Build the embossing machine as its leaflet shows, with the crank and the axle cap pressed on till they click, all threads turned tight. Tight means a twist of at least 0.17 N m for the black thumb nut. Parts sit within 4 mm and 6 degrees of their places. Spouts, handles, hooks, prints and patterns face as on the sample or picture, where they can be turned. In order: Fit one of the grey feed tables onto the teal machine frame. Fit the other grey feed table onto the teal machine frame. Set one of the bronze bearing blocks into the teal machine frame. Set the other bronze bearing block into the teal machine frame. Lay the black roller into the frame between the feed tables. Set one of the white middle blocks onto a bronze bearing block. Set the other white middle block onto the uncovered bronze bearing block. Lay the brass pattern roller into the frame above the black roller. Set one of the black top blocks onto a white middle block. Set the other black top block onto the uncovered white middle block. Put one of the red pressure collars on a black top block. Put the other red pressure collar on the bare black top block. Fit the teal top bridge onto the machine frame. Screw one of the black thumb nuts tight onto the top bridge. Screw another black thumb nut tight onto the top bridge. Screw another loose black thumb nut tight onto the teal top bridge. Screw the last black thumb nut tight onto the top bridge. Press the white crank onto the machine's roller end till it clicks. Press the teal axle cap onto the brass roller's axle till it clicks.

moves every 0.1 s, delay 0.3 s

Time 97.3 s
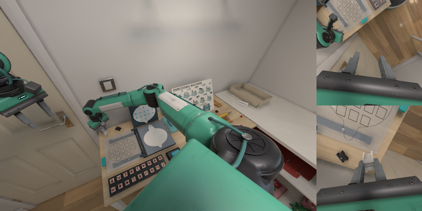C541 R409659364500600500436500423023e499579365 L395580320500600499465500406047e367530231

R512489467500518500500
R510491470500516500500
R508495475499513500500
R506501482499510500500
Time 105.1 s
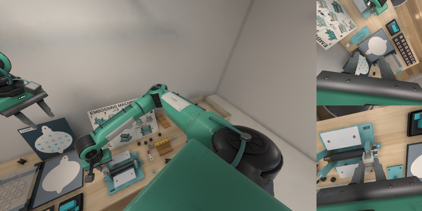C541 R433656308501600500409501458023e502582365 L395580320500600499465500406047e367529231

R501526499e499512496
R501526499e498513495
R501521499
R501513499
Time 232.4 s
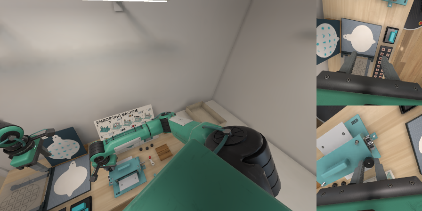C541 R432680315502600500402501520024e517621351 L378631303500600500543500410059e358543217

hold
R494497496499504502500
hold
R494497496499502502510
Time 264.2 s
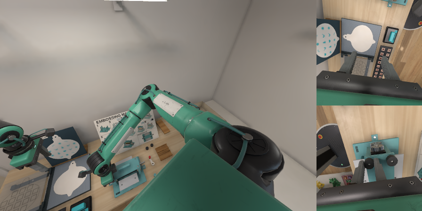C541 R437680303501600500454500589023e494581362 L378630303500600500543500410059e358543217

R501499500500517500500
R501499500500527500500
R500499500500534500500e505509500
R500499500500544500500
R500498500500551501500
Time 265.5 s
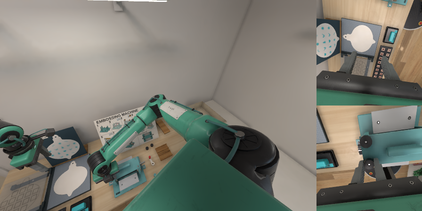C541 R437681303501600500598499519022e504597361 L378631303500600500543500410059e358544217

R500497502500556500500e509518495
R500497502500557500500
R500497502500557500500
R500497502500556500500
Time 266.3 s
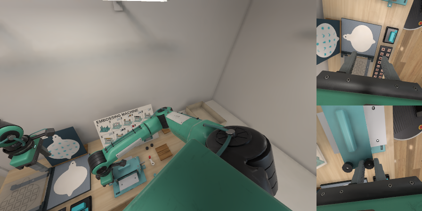C541 R437680303501600500522500403022e513614355 L377630303500600500543500410059e358544218

R499496502500556501500e509519487
R499496502500557501500e508519486
R499496503500557501500e508520484
R499496502500558501500e508521482
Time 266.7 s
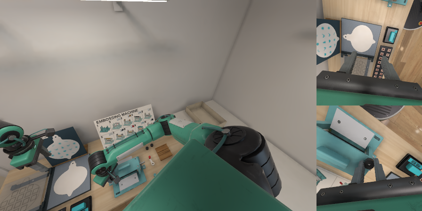C541 R437681303501600500445501416022e517623350 L377631303500600500543500410059e358544218

R499496502500559501500e507521480
R500496501500559501500e507522477
R499496499499558501500e506523475
R498496498499554501500e505521475
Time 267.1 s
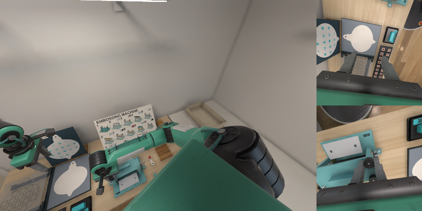C541 R437681304502600500400502492024e521631342 L377631303500600500543500410059e358544217

R497497497500536502500
R496497497500515502500
hold
hold
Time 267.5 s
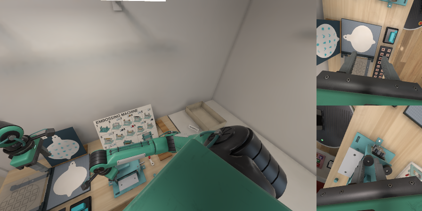C541 R438681304502600501414501550023e523639333 L377630303500600500543500410059e357544217

R494497496499501502510
hold
hold
hold
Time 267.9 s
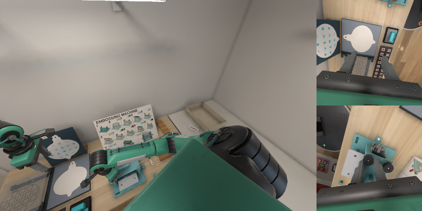C541 R437680304501600500414501551033e523640333 L377631303500600500543500410059e358544217

R500499498500497501500
R500499498500481501500
R500499498500464500500
R500499499500456500500e493481522
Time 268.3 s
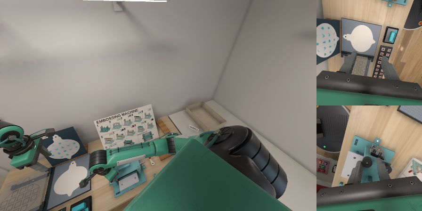C541 R437680304501600500414501551033e523640333 L377631303500600500543500410059e358544218

R501499499500454500500
R502499499500454500500
R502499499500454500500
R502499499500454500500
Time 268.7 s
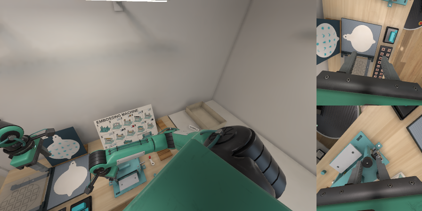C541 R437680303501600500400501495033e521633341 L377631303500600500543500410059e358544218

R501499499501454500500e491480517
R501500499501454500500
R501499499500457500500
R501494500500471500500
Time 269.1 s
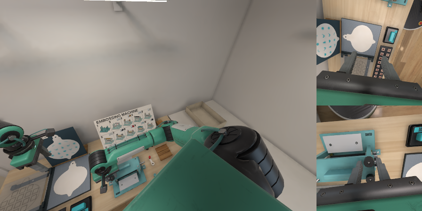C541 R437680303500600501431501428033e518625348 L377631303500600500543500410059e358544217

R502488500500485500500
R503482500500490500500
R505477504500488500500
R510478512500484499500
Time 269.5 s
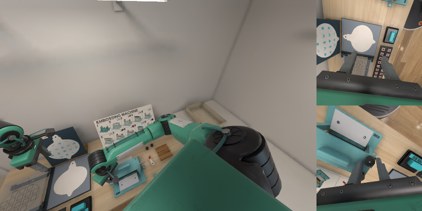C541 R437678303500600500461500408033e516620352 L378631303500600500543500410059e358544217

R515483519500482500500
R521489526500481500500e522479520
R525495531500481500515e528479520
R527499535500481500500
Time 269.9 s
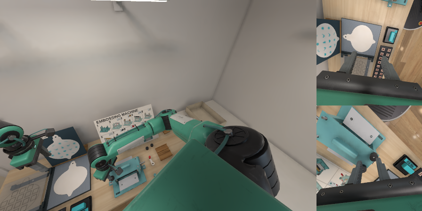C541 R441669309500600500485500401033e519614357 L378631303500600500543500410059e358544217

R528501536500481500500
R528502536500481499500
R528503536501481499500
R528504536501480500500
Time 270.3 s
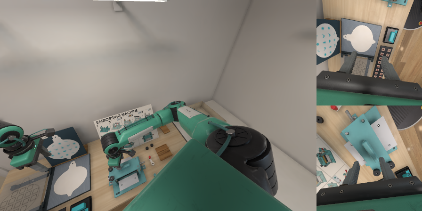C541 R451669322500600499510499401048e533605365 L377631303500600500543500410059e358544217

R527506536500480500500
R527508535500481500500
R526511534500481500500
R525516533501481499500e523488502
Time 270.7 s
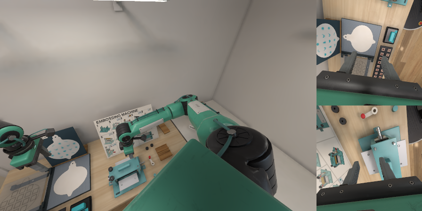C541 R462671338501600500538499407048e548598369 L377631303500600500543500410059e358544217

R524520531501480499500e519490501
R522527529500481500500
R520534527500481500500
R515539520500484500500
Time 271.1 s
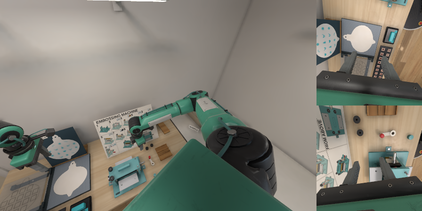C541 R474679354501600500565499424048e559593370 L377631303500600500543500410059e358544217

R511540514501487500500
R506535507501491500500
R502526502501495500500
R500516499500497500500
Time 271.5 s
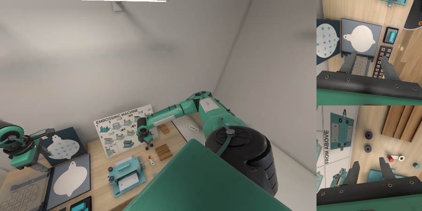C541 R480696362502600500580499440048e562596368 L377631303500600500543500410059e358544217

R500508499
R500503499
hold
hold
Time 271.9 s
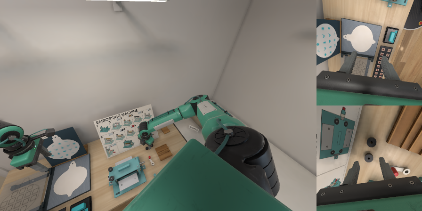C541 R481702363502600500582498443048e560600367 L377631303500600500543500410059e358544217

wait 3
R500498498
hold
R500499499
hold
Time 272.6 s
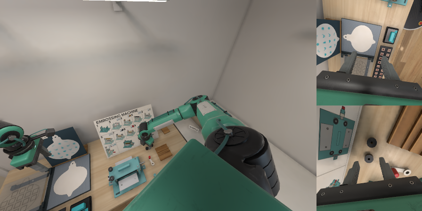C541 R480702362502600500582499443048e560600367 L377631303500600500543500410059e358544217

hold
R500505499500500500489
R499511499
R499515499
R500515499501500500500
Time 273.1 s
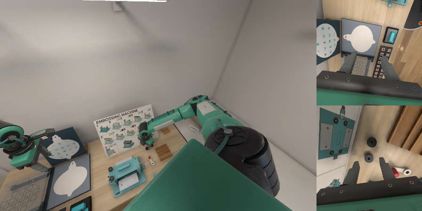C541 R480703363502600500582499443037e559600367 L377631303500600500543500410059e358544217

R501512499e493504499
R500507499
R500502499
hold
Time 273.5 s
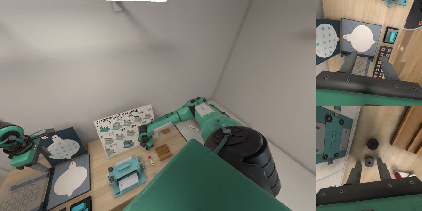C541 R480710362502600500582499443037e557603366 L377631303500600500543500410059e358544217

R501499499500500500463
hold
hold
hold
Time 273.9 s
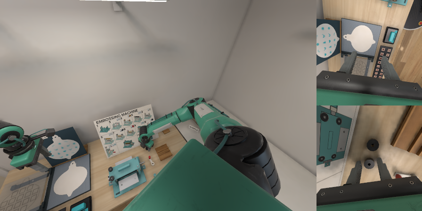C541 R480710362502600500582499443023e556603366 L377631303500600500543500410059e358544217

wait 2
R500494499500498500500
R500487499500496500500
R500477499500491501500
R500469498500487501500
R500464497501484500500
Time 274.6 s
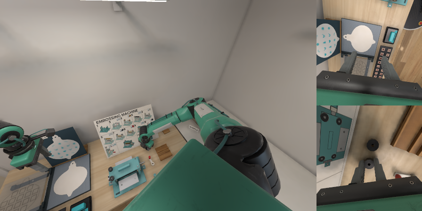C541 R480708363502600500584499445022e557602366 L377631303500600500543500410059e358544217

R499463496501482500500
R499467494500481500500
R498471492500481500500
R497475491500481500500
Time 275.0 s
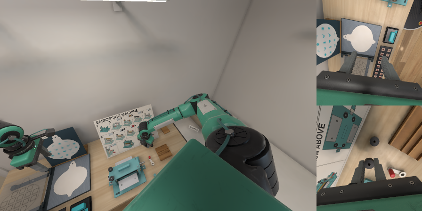C541 R479694362501600501594500465022e561595369 L377631303500600500543500410059e358544217

R497478491500482499500
R496481490500482500500
R496484489500481500500e494491504
R496486488500481500500
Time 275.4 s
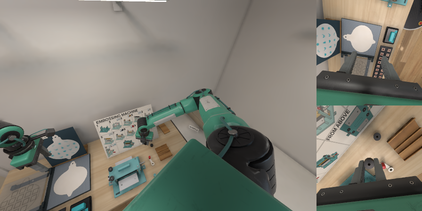C541 R478685359500600501599500489022e562590370 L377631303500600500543500410059e358544217

R495487487500481500500
R496489487500482500500
R496488488500482500500
R496488488500481500500
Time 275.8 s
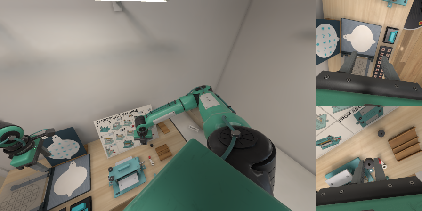C541 R476678355500600501599500517022e560587372 L377631303500600500543500410059e358544217

R495489487500481500500
R495489488500482500500
R495488488500482500500
R495488487500481500500
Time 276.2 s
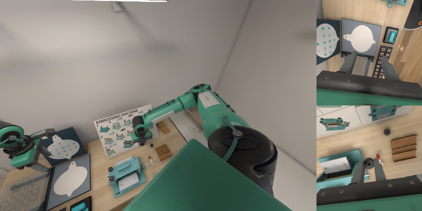C541 R474674350500600500590500543022e558585373 L377631303500600500543500410059e358544217

R495489487500481500500
R496489487500482500500
R496489487500481499500
R496488488500481499500e487493503
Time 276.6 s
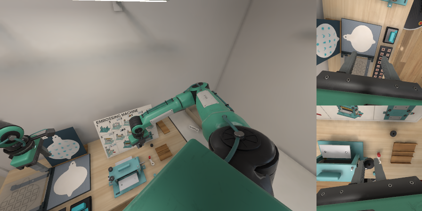C541 R472669345500600500575500566022e555583373 L377631303500600500543500410059e358544217

R495488488500481500500e488492503
R495488487500482500500
R496489487500482500500
R496491488500481500500
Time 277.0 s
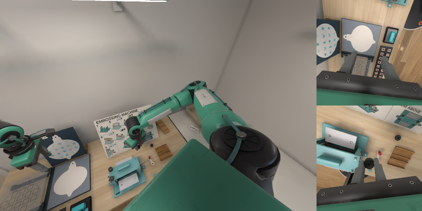C541 R470665341501600500554500584022e551581375 L377631303500600500543500410059e358544217

R496493489500481500500
R496496489500482500500
R496500489500482500500
R497505490500481500500
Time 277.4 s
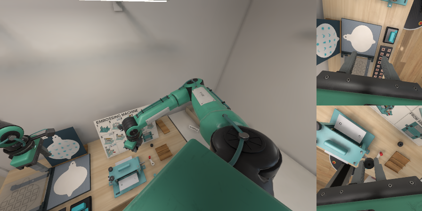C541 R467660335501600500526500597022e547579375 L377631303500600500543500410059e358544217

R497510492500481500500
R498516494500483500500
R499521496500485500500
R500522497500488500500
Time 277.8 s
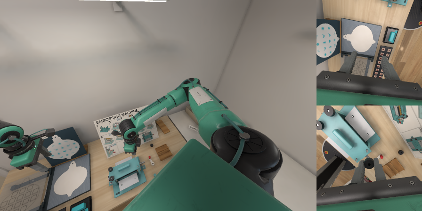C541 R466662332501600500502500600022e543580375 L377631303500600500543500410059e358544217

R500519498500491500500
R500513499500494500500
R501507499
R501502499500499500500
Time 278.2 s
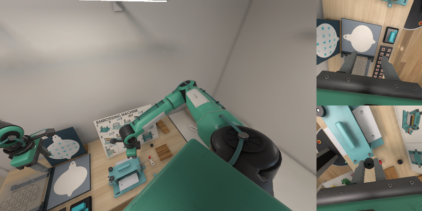C541 R465671331501600500482501598022e540583374 L377631303500600500543500410059e358544217

hold
hold
R500503500
R500507501501501501500
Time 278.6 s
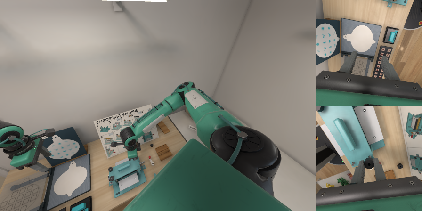C541 R465674330502600499477501597022e539584374 L377631303500600500543500410059e358544217

R501508500
R501507499
R500507499
R500507499
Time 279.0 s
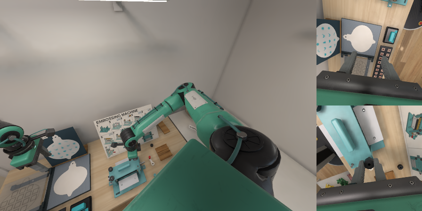C541 R465676331501600500478500598022e539585374 L377631303500600500543500410059e358544217

R500507499
R500508499500504500500
R500503499500523500500
R499501499500543500500e504511497
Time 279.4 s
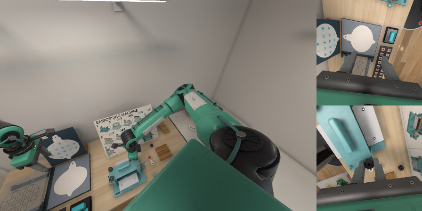C541 R465679331501600500478500598022e539587373 L377631303500600500543500410059e358544217

R499500499500554500500
R499500500500557501500
R499500500500558501500
R499500500500558501500e506513495
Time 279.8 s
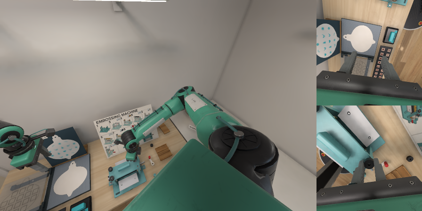C541 R465680331501600500538499592022e540591372 L377631303500600500543500410059e358544217

R499500501500557501500
R499500501500557501500
R499500501500557501500
R499500501500557501500
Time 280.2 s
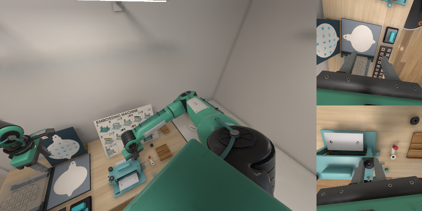C541 R465680331501600500594499534022e544597370 L377631303500600500543500410059e358544218

R500500501500557501500
R500500501500557501500
R500500501500558501500e506513493
R500499501500557501500
